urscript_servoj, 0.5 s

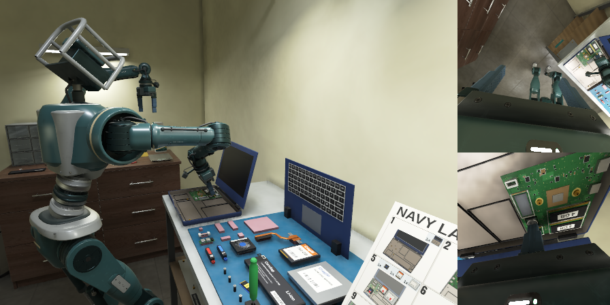R joints 88 33 -112 99 -117 71 -76, 508 -174 30, 30 -17 -94, 49 87 0, 0. L joints 141 37 -124 80 -52 99 -146, 472 250 406, 0 0 -100, 0 -100 0, 110. Torso joints 406. Base. Camera -380 -999 490, 76 62 -21, 63 -78 -1
servoj([1.5333, 0.5824, -1.9605, 1.7210, -2.0417, 1.2330, -1.3233]) # right
rq_move(255) # right
servoj([2.4696, 0.6447, -2.1555, 1.4003, -0.9077, 1.7251, -2.5439]) # left
rq_move(0) # left
set_torso([0.406])
set_base([0.000, 0.000, 0.0000])

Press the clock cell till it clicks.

servoj([1.4966, 0.5677, -1.9717, 1.6748, -2.0614, 1.1982, -1.3306]) # right
servoj([2.4595, 0.6346, -2.1558, 1.3830, -0.9072, 1.7263, -2.5512]) # left
